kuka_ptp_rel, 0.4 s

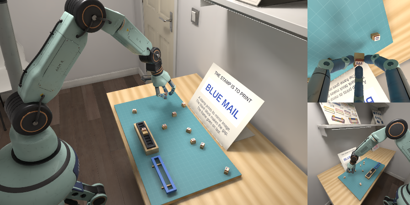R joints -19 30 100 -18 23 10, 550 182 98, 35 5 -94, 85 41 34, 20, tips 0 -19 146, 18 10 146, -13 8 144. Torso joints 252. Base. Camera 169 -698 755, 26 76 -60, 94 -35 -3

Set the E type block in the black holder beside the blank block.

PTP_REL {A1 8.78, A2 -10.84, A3 20.48, A4 5.54, A5 -9.69, A6 7.57}
GRIP(5.5)
